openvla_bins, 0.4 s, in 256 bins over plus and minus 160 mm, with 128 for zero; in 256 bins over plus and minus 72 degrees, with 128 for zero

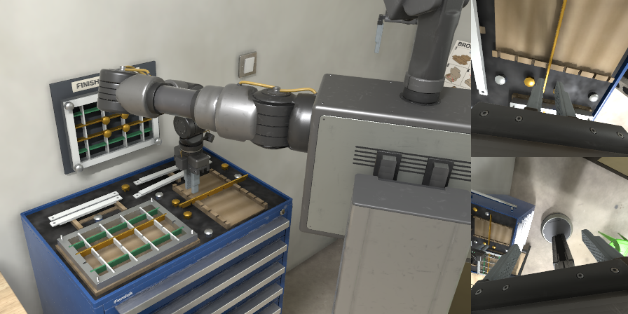R 427 -274 1237, -3 87 49, 96 15 -22, 110. L -130 88 1431, -3 87 48, 66 38 -65, 20. Base. Camera 850, 3 -87 -49

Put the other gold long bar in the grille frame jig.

128 128 128 128 128 128 255 166 117 164 128 128 128 47 128 128 128
